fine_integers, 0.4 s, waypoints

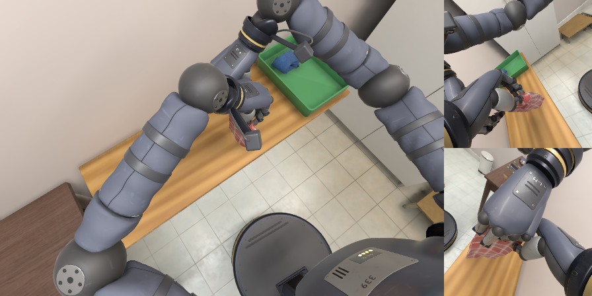R 561 30 278, -1 0 -100, -11 99 0, 0, tips 17 43 122, 24 58 125, 7 57 124, -10 43 56, -22 42 51. L 485 20 278, 0 0 -100, -12 99 0, 0, tips 15 -43 123, 24 -54 124, 5 -54 124, -10 -43 56, -22 -42 51. Base. Camera 303 191 751, 31 -16 -94, -48 -88 -1
56141,2972,27849,1798,-31309,28,0,1695,4309,12183,2408,5828,12503,695,5696,12445,-1004,4271,5590,-2182,4162,5103,48503,1993,27817,-1811,31321,19,0,1479,-4280,12264,2355,-5407,12434,543,-5370,12437,-1047,-4285,5588,-2196,-4201,5094,0,0,0

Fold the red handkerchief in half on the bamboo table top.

55622,7322,28556,1791,-31344,48,0,1859,6247,11278,2141,4560,11950,556,4541,11808,-1051,4224,5641,-2123,4090,5132,47954,6296,28555,-1814,31353,19,0,1577,-5080,11964,2255,-4981,12259,536,-4933,12231,-1070,-4317,5573,-2130,-4121,5122,-1,0,-1
